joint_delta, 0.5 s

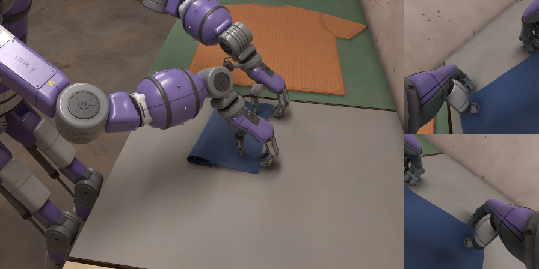R joints 80 17 -65 69 25 -68 57, 647 -71 840, 0 0 -100, 99 -10 0, 36, tips 15 21 124, 21 71 125, 4 72 126, -13 72 121. L joints 87 25 -74 65 42 -53 42, 667 119 841, 0 0 -100, -99 10 0, 36, tips 15 -21 124, 21 -73 125, 4 -72 125, -13 -73 122. Torso joints 447. Base. Camera 652 -844 1508, -13 77 -62, 98 18 1

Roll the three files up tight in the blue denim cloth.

R514534501603494440532501t500500500i500501500m500500500r500499500 L518547501612478451551499t500500500i500501500m500499500r500500500 B500500500
